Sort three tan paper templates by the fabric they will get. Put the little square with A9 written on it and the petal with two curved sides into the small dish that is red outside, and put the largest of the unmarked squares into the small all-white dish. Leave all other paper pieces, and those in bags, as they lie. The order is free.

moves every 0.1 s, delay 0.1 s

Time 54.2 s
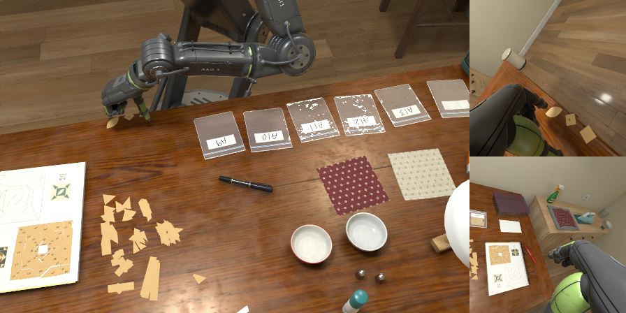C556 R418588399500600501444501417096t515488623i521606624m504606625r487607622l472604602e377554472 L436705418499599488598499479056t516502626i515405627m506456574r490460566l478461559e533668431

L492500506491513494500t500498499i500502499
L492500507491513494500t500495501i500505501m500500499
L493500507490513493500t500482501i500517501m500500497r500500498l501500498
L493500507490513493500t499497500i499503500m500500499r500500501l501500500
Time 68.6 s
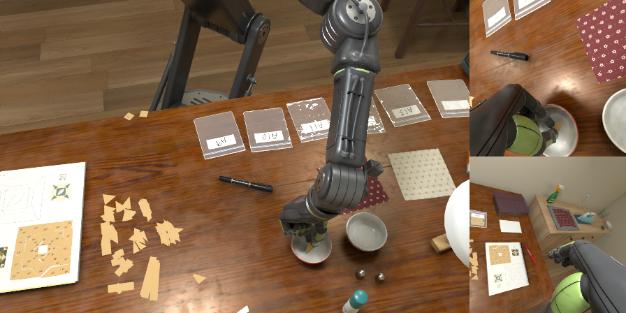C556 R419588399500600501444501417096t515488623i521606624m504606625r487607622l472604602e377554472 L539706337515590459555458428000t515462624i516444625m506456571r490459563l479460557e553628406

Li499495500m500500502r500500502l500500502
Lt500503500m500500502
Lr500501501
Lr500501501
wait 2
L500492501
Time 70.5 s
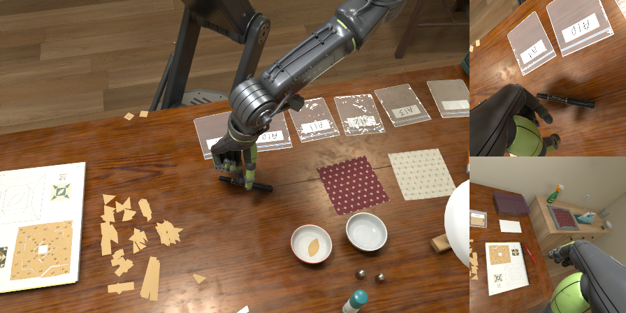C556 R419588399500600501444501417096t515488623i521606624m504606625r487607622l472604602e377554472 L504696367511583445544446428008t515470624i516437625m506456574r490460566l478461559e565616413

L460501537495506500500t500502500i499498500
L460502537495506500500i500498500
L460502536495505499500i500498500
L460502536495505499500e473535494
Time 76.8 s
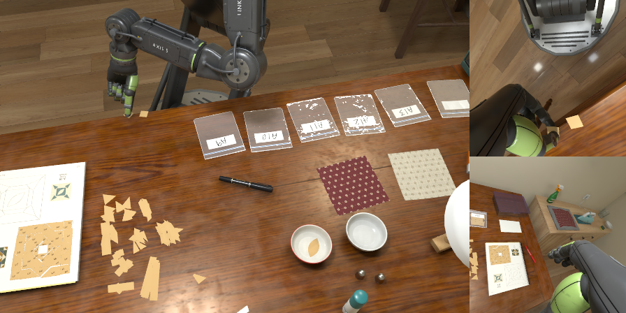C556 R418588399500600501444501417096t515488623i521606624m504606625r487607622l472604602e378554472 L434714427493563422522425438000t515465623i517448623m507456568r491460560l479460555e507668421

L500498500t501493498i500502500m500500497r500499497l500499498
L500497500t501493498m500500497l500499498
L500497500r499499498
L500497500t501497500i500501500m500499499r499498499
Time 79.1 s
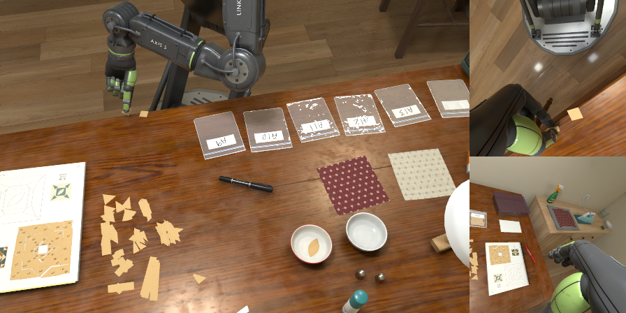C556 R418588399500600501444501417096t515488623i521606624m504606625r487607622l472604602e377554472 L434709427493563422522425438000t515461624i517448624m507456563r490457556l478458551e507668420

L505477480501498500500t501494498
L510467470503497500500i501504499m500500501r500500501
L521472465504496500500l500501501
L533483465504495500500
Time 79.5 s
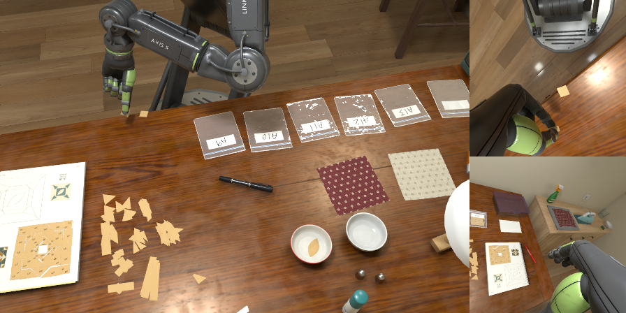C556 R418588399500600501444501417096t515488623i521606624m504606625r487607622l472604602e377554472 L437699416495565424524427436000t515461624i517447625m507456564r490457557l478458551e510664414

L540492466505494501500t500495499m500500501r500501501l501501501
L542496468505494501500
L542498468505495501500m500500501l501500501
L542498468505495500500r500500501
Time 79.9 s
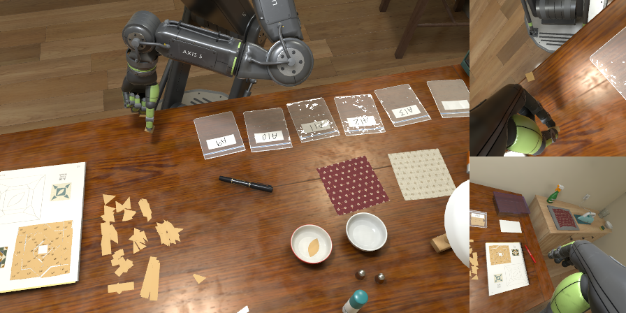C556 R419588399500600501444501417096t515488623i521606624m504606625r487607622l472604602e377554472 L455696401500571429530432433000t515461624i517447625m507456565r490458558l479459552e529654409

L542499468505494500500m500500501e543470502
L542499468504494501500e539469505
L542498468504494500500
L543497468505495500500
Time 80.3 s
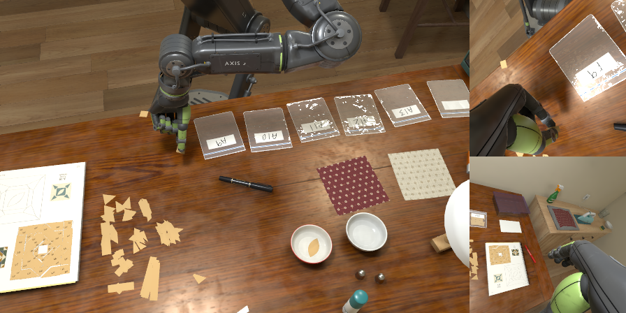C556 R419588399500600501444501417096t515488623i521606624m504606625r487607622l472604602e377554472 L474696387505576435536438430000t515461624i517447625m507456566r490458559l479459553e549640409

L543498467505495501500
L543498467504494501500
L543498468504494500500
L542498468505495500500
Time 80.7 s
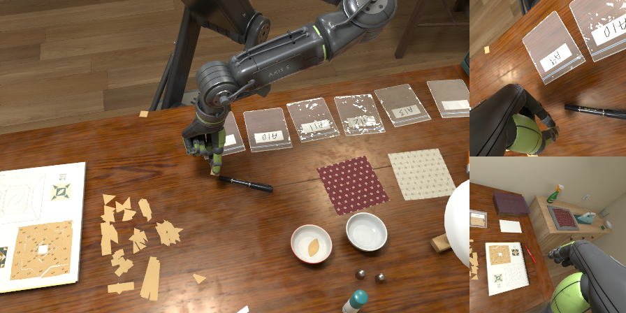C556 R419588399500600501444501417096t515488623i521606624m504606625r487607622l472604602e377554472 L493696372509581442542444429000t515461624i517447625m507456566r490458559l479459553e560625411

L542498468505495501500
L543498467504495501500
L543498468504495500500
L543498468505495500500
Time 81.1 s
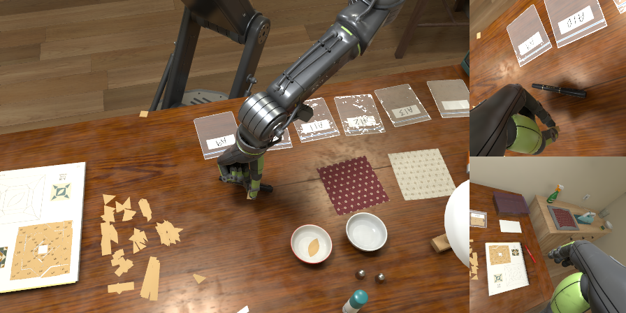C556 R419588399500600501444501417096t515488623i521606624m504606625r487607622l472604602e377554472 L512696358512585449548450428000t515461624i517447625m507456566r490458559l479459553e564617412

L542498468505495500500
L542498468504495500500
L538500472503496499500
L533502477502497499500
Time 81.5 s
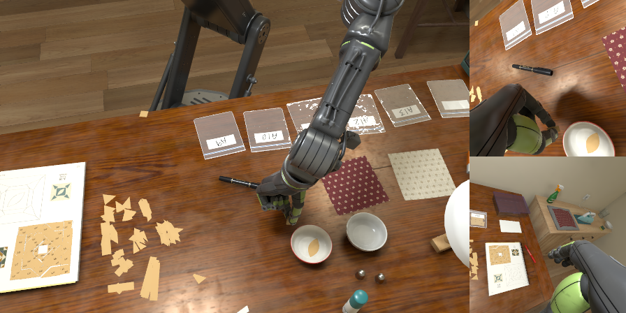C556 R419588399500600501444501417096t515488623i521606624m504606625r487607622l472604602e377554472 L531696343515589457554457428000t515461624i517447625m507456566r490458559l479459553e562620411

L524503484
L514504490
L506502496
hold
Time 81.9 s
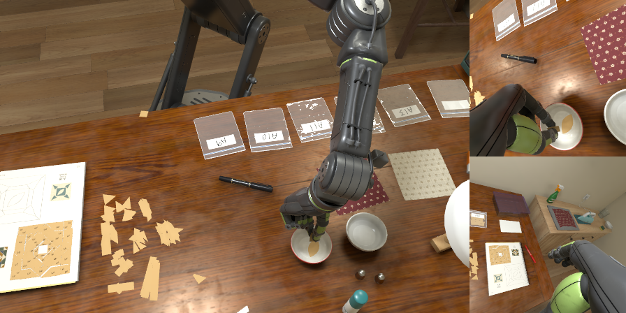C556 R419588399500600501444501417096t515488623i521606624m504606625r487607622l472604602e377554473 L539699336515590459556458428000t515461624i517447625m507456566r490458559l479459553e556625407

hold
hold
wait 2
L500498502
hold
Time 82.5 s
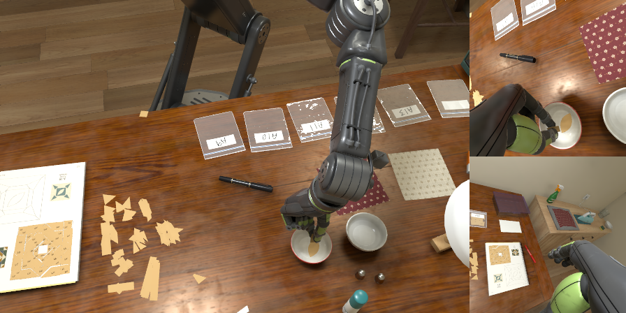C556 R419588399500600501444501417096t515488623i521606624m504606625r487607622l472604602e377554473 L539699336516590459555458428000t515461624i517447625m507456566r490458559l479459553e556625407

hold
hold
L500505501t501496499i500503499m500500501l500500501
L500511501t501497499r500500501
L499513502i500502499m500501502r500501502l500501502
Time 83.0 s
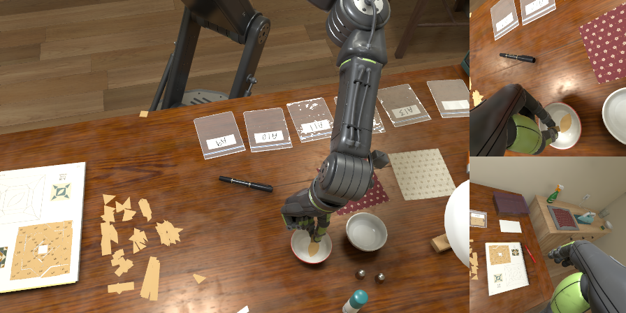C556 R419587399500600501444501417096t515488623i521606624m504606625r487607622l472604602e377554472 L540700336516590459556457429000t515461624i517447625m507456566r490458559l479459553e556626407

L499513502t500498499m500501502r500501502
L500510502i500501500m500500503r500501502l501501502
L500505501
L500502502r500500502
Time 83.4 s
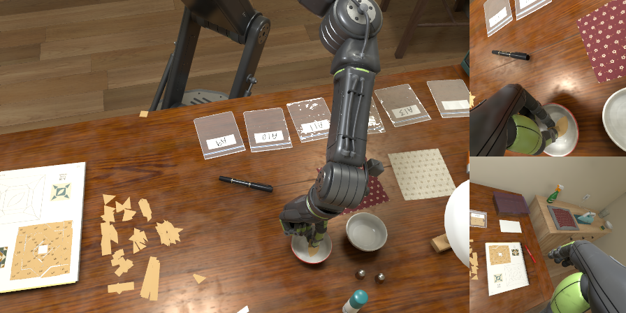C556 R419588399500600501444501417096t515488623i521606624m504606625r487607622l472604602e377554472 L540706336516590459556458428000t515461624i517447625m507456569r490459561l479460555e553629406

L500500502t500499500m500500501l500500501
L500499501t501501500i500499500m500501502l500500501
Lt500504500i499495500m499501503r500500502l500500502
Lt500507500i499492500m499500504
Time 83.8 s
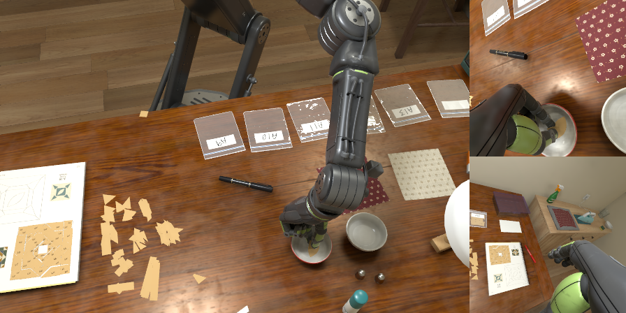C556 R419588399500600501444501417096t515488623i521606624m504606625r487607622l472604602e377554472 L540707336516590459556458429000t515461624i516446625m507456571r490459563l479461557e553629406

Lm500500502r500500502l500500502
Lm500500501
Lr500501501
Lr500501501
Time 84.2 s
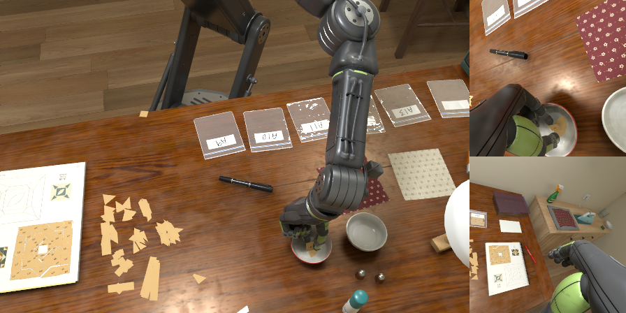C556 R419588399500600501444501417096t515488623i521606624m504606625r487607622l472604602e377554472 L539707336516590459556458428005t515468624i516439625m506457574r490460566l479461559e553629406

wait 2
L499492503
L498484504
L490474511
L480469520
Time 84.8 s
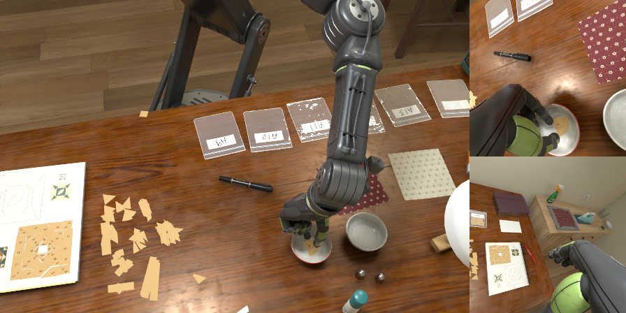C556 R419588399500600501444501417096t515488623i521606624m504606625r487607622l472604602e377554472 L539702337516590459556457429005t515468624i516439625m506457574r490460566l479461559e555628407

L471478529498502500500
L465492535496504500500t500501500i499499500
L462500538495505500500
L462502538495506500500t500502500i500498500
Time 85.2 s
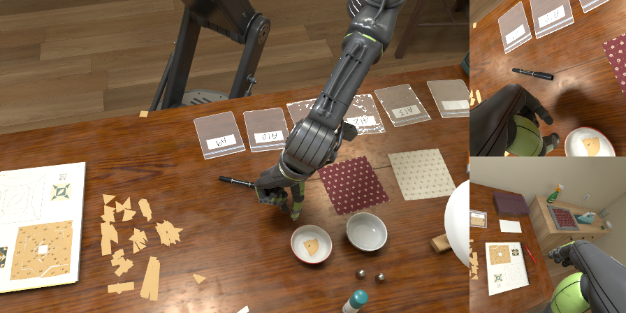C556 R419587399500600501444501417096t515488623i521606624m504606625r487607622l472604602e377554473 L526695350515587454552453429006t515468624i515439625m506457574r490460566l479461559e564618412

L462502538496506500500
L462501538496506500500i500498500
L463501538495506500500
L463502538495505500500t500501500i499498500
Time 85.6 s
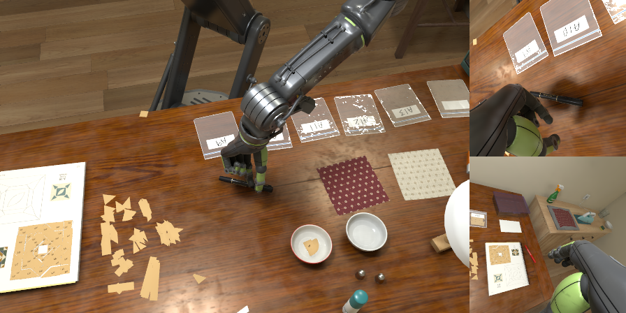C556 R419588399500600501444501417096t515488623i521606624m504606625r487607622l472604602e377554472 L510696366512583446545447428008t515470624i516437625m506457574r490460566l479461559e567614414

L462502538496505500500
L462502538496506500500t501502500i500498500
L463502538495506499500e489525496
L463502538495506499500t500501500i500498500e485530496
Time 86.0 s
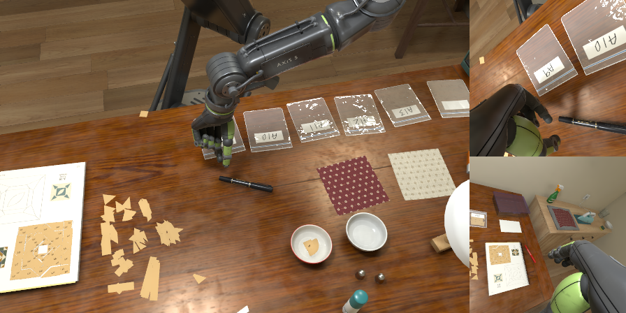C556 R419588399500600501444501417096t515488623i521606624m504606625r487607622l472604602e377554472 L493697382508579439539441429010t515471624i515436625m506457574r490460566l479461559e564621414

L463502537495506500500
L463502538495505500500t500501500
L463502538495505499500
L463501537495506499500
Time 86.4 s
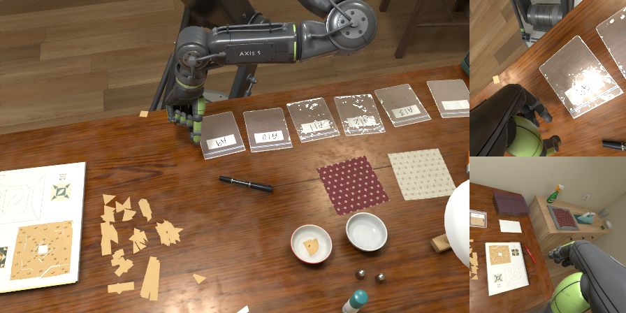C556 R419588399500600501444501417096t515488623i521606624m504606625r487607622l472604602e377554472 L477698397503573432533435431012t515472624i515434625m506457574r490460566l479461559e556636413

L463501537495506499500
L464502537494506499500
L464502537494506499500
L463502537495506499500
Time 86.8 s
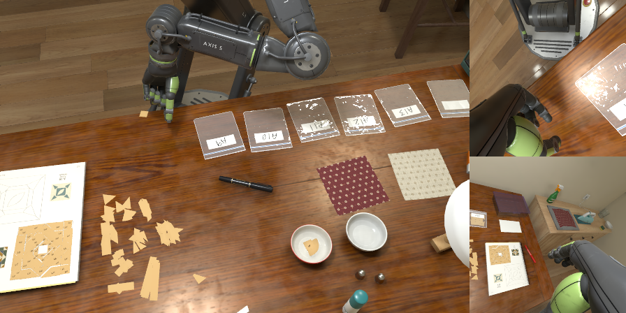C556 R419588399500600501444501417096t515488623i521606624m504606625r487607622l472604602e377554472 L461699413498567426526429435012t515473624i515434625m506457574r490460566l479461559e539655415

L463503537495505500500
L465506535496504500500
L472515526
L481522517
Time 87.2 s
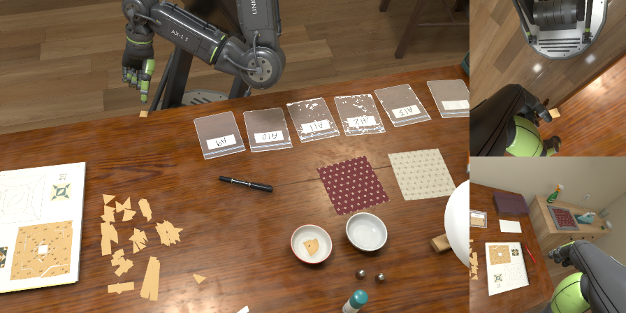C556 R418588399500600501444501417096t515488623i521606624m504606625r487607622l472604602e377554472 L445701428494563422522425438012t515473624i515434625m506457574r490460566l479461559e518667421

L491522508
L498516501
L501508499
hold
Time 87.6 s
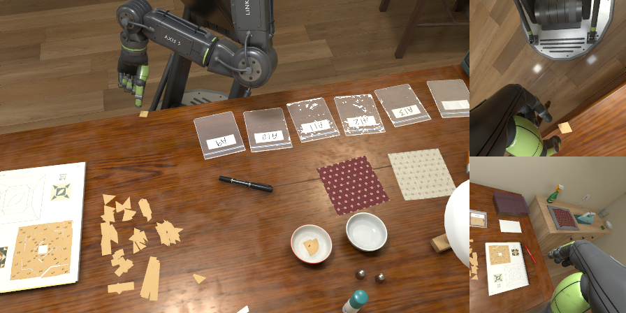C556 R418588399500600501444501417096t515488623i521606624m504606625r487607622l472604602e378554472 L441710430494563422522425438012t515473624i515434625m506457574r490460566l479461559e514670425

hold
hold
L501500500
L502502499
L503504499
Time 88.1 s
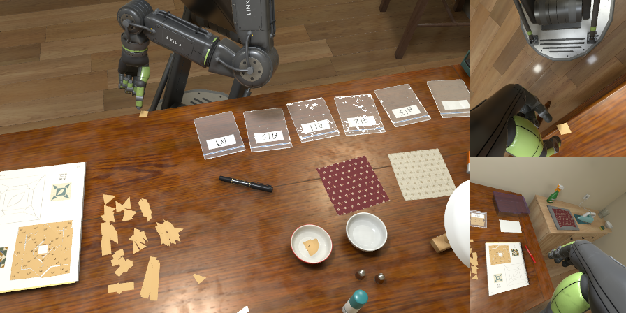C556 R418588399500600501444501417096t515488623i521606624m504606625r487607622l472604602e378554472 L441710430494563422522425437012t515473624i515434625m506457574r490460566l479461559e515670425

L503504499
L503504500
L502504500
L499497501
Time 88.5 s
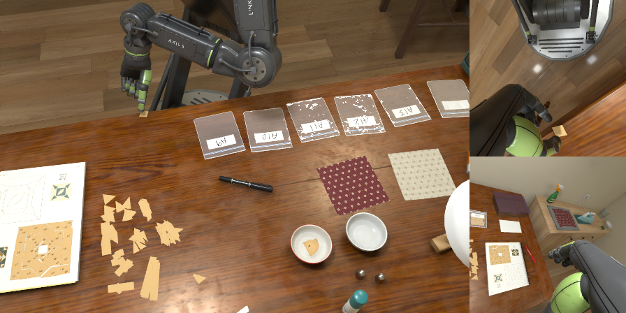C556 R419588399500600501444501417096t515488623i521606624m504606625r487607622l472604602e377554472 L442712429494563423522425437012t515473624i515434625m506457574r490460566l479461559e516670425

hold
hold
hold
hold
hold
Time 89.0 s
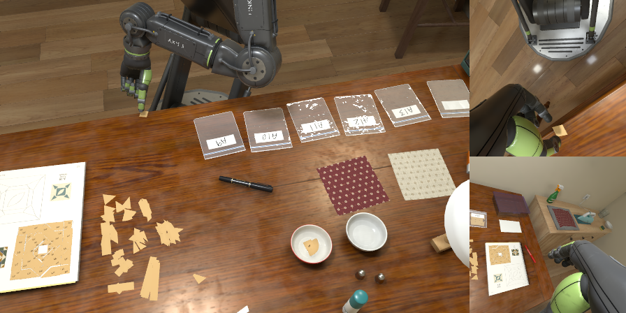C556 R418588399500600501444501417096t515488623i521606624m504606625r487607622l472604602e377554472 L442712429494563423522425437012t515473624i515434625m506457574r490460566l479461559e516670425

L501500501
L502502500
L503504499
L502504500
L501504501
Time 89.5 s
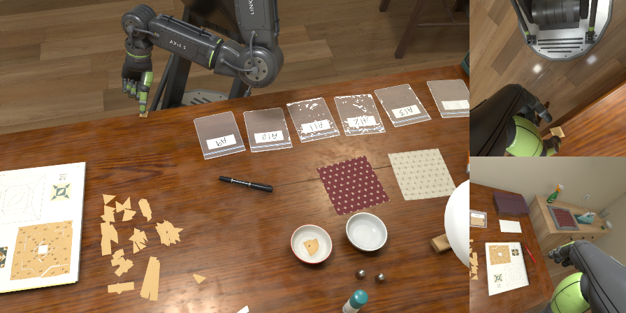C556 R418588399500600501444501417096t515488623i521606624m504606625r487607622l472604602e377554472 L443713429494563422522425438012t515473624i515434625m506457574r490460566l479461559e517670425

L500504501
L500503501
L500502501
L500502501
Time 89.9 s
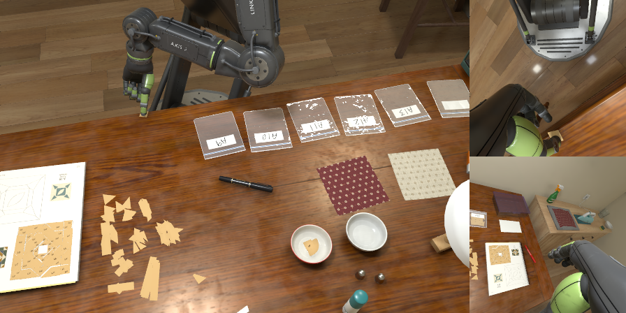C556 R418588399500600501444501417096t515488623i521606624m504606625r487607622l472604602e378554472 L443715429494563422522425438012t515473624i515434625m506457574r490460566l479461559e517670425

L500499501
hold
hold
hold
hold
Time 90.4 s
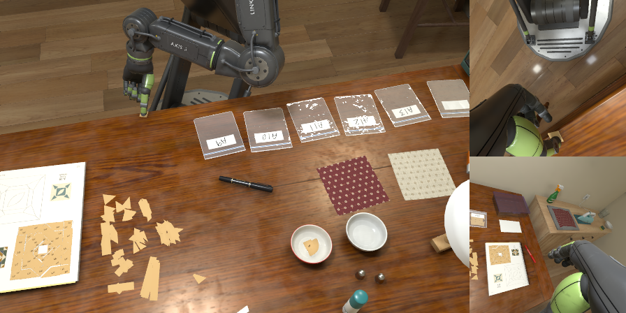C556 R418588399500600501444501417096t515488623i521606624m504606625r487607622l472604602e377554472 L443715429494563422522425437013t515473624i515434625m506457574r490460566l479461559e517670425

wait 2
L500500501
hold
Lt500496499i500504499m500500499r500500499
L500500502t500498500i500501500m500499500r499500500
L500500503t500495499i500503499m500500499
L500499503t500497500i499499500m500500501r500500501
Lt501495499i500503499m500501500r501500500
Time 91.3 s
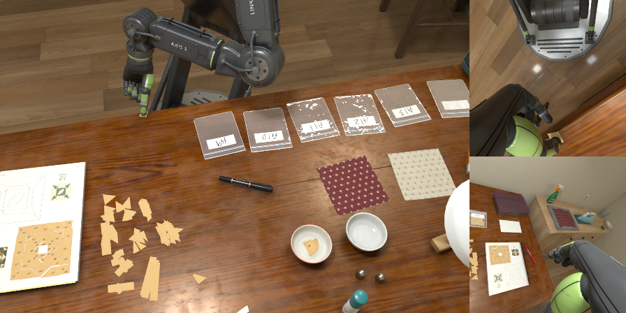C556 R419588399500600501444501417096t515488623i521606624m504606625r487607622l472604602e377554472 L443715429494563422522425438013t514474624i516436625m506456574r490460566l479461559e517670425

Lt502488497i502509498m500500498r500499498l500500498
Lt502482495i502515495m500500497r500500497l501500497
Li502512496m500500497r500500497
Lt501501501i498490503m500500502r500500502l500500502
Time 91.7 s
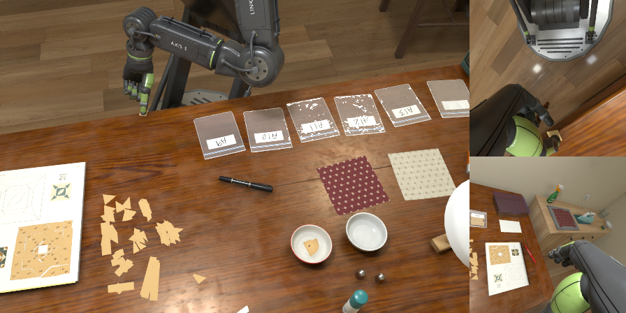C556 R419588399500600501444501417096t515488623i521606624m504606625r487607622l472604602e377554472 L443715429494563422522425438004t514470623i517446622m506457572r490460564l479460558e517670425

L500501502m500500502r500500502l500500502
Lm500500502r500500502
Lm500500501r500500501l500500501
hold
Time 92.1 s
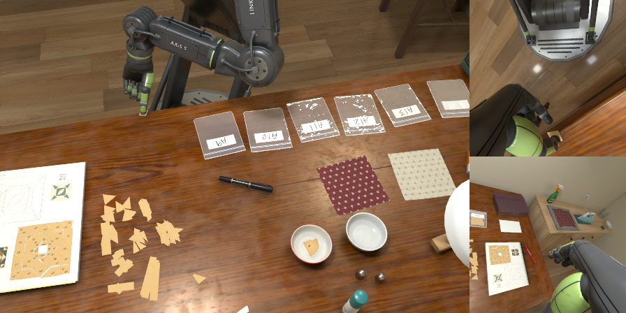C556 R418588399500600501444501417096t515488623i521606624m504606625r487607622l472604602e377554472 L443715430494563422522425438010t514472624i515437625m506457573r490460565l479461559e517670425

hold
L500499500t501494500i500503500
L500498500t501493500
L500498500i501504501
L500498500t500492499i500504500
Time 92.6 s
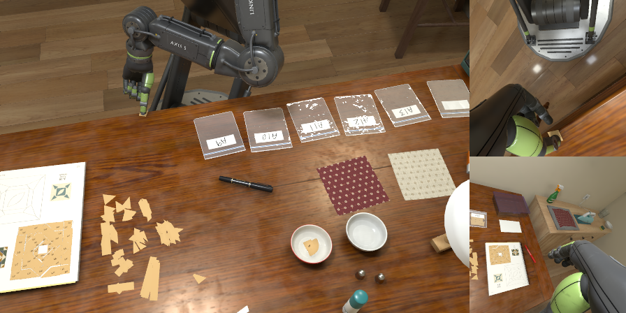C556 R419588399500600501444501417096t515488623i521606624m504606625r487607622l472604602e377554472 L443715430494563422522425438008t515471625i515439625m506457574r490460566l478461559e517670425

L500498500t500497499i500505500
L499498500i501506500
L499498500i501505500
L500497500i501506500
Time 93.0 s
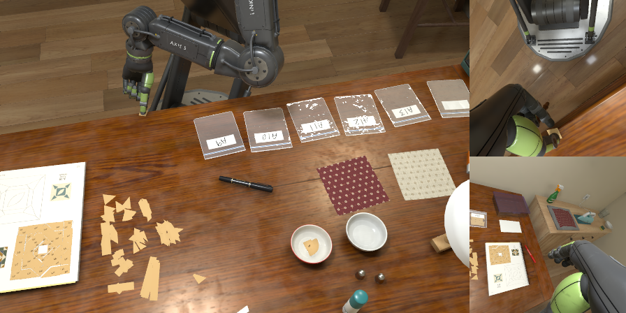C556 R418588399500600501444501417096t515488623i521606624m504606625r487607622l472604602e377554472 L443714429494563422522425437002t515468625i516444626m506457574r490460566l478461559e517670425

L500497500i500506499
L500497500i500505499
L500497500t501497499i501502499
L500497500t501493498i501506497m500500498r500500498l501500499
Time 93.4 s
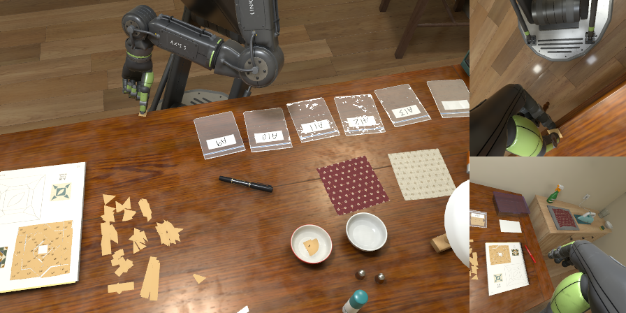C556 R419588399500600501444501417096t515488623i521606624m504606625r487607622l472604602e378554472 L443713429494563423522425437000t515467624i517449625m506457574r490460566l478461559e517669425

L500497499t501493498m500500497r500500497l501500497
L500497499499500500500t501492499i501507498m500500497r500500497
L500497499m500500497r500500497l500500497
L500497499t501490498i502508497m500500497r500500497
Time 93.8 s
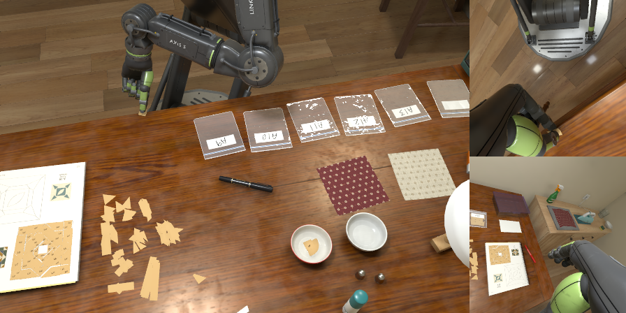C556 R418587399500600501444501417096t515488623i521606624m504606625r487607622l472604602e378554472 L443712429494563422521425438000t515464624i517451625m506457571r490460563l479461557e517669424

L500496499t501490497i502511496m500500497r500500497l500500498
L500496500i502512495m500500497r500500497l500499498
L500495501m500500497l501499498
L500494501t500493498i501510496m500500497r500499498l500499498
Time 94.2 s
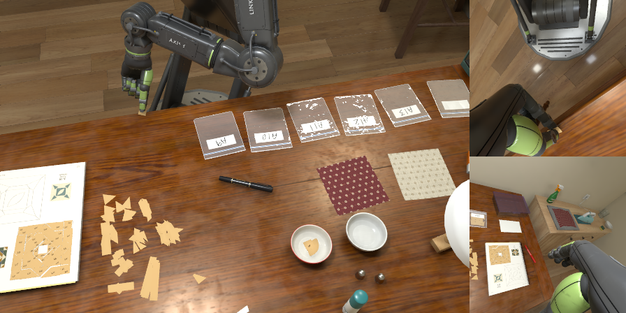C556 R418588399500600501444501417096t515488623i521606624m504606625r487607622l472604602e377554472 L443711429494563422521425438000t516462624i518449626m506456567r490460559l479460554e517669424

L500494501t500494498i500509496m500499498
L500494501t500493498i501510496r499499499
L500495501t500494499i501510497r499499499
Lt500497500i501507498m500500501r500499500
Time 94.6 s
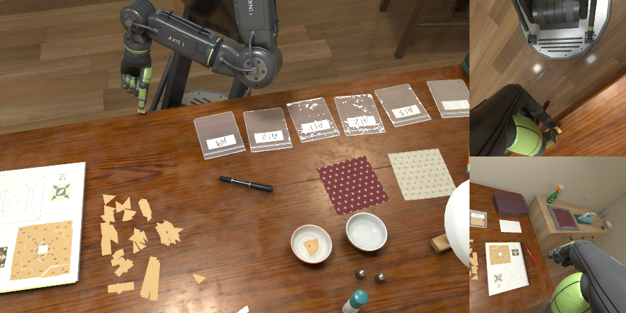C556 R419588399500600501444501417096t515488623i521606624m504606625r487607622l472604602e378554472 L443709429494562422522425438000t515462624i517449626m506456564r490459558l478459552e516669424

Lt500497499m500500502r500499501l500500501
Lr500500502
Lm500500502l501500502
hold
L500497499r500500501
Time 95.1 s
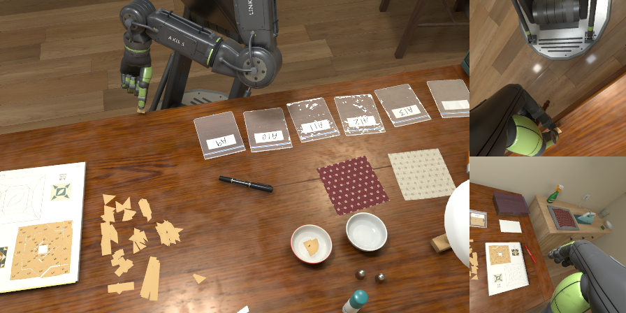C556 R419588399500600501444501417096t515488623i521606624m504606625r487607622l472604602e378554472 L443709429494562422521425438000t515463624i517450625m506456567r490459559l479459554e516669424

L501493495
L504484485501499500500l500501500
L507471473502497500500
L517470467503495501500m500501501
